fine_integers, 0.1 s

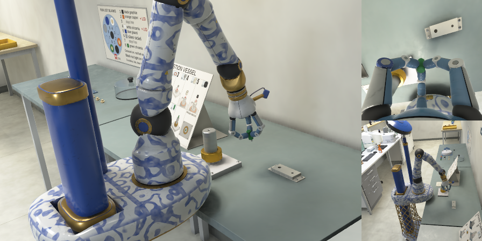R 408 3 131, 24 0 -97, -69 -70 -17, 11, tips 0 -14 132, 10 6 132, -12 6 132. Base. Camera -465 -1018 715, 49 80 -35, 82 -55 -12
40773,320,13130,-27932,11766,-3478,1051,0,-1441,13165,1036,610,13208,-1173,635,13191,0,0,0

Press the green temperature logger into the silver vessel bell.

38637,4280,15502,-28251,10990,-3013,0,0,-621,12624,-122,-51,12262,46,-10,12237,20,-15,-1
